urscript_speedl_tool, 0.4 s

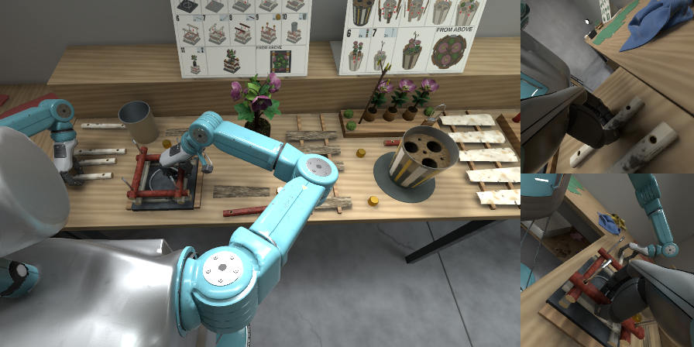R -245 696 410, -5 100 -1, -100 -5 -2, 21, tips 14 28 125, 21 64 126, 4 65 125. L -608 771 449, 1 100 -4, -6 4 100, 16, tips 15 -31 124, 21 -62 125, 4 -62 125. Base. Camera 787, 0 86 51, 100 1 0

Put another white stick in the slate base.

speedl(in_tool([0.001, 0.000, -0.003, 0.00, 0.00, 0.00]), a=5) # right
rq_move(180) # right
set_thumb([0.002, -0.006, 0.000]) # right
set_index([0.000, 0.011, -0.002]) # right
set_middle([0.000, 0.003, 0.000]) # right
speedl(in_tool([0.000, 0.000, -0.005, 0.00, 0.00, 0.00]), a=5) # left
rq_move(252) # left
set_thumb([0.000, 0.000, 0.000]) # left
set_index([0.000, 0.000, 0.000]) # left
set_middle([0.000, 0.000, 0.000]) # left
set_base([0.000, 0.000, 0.000])
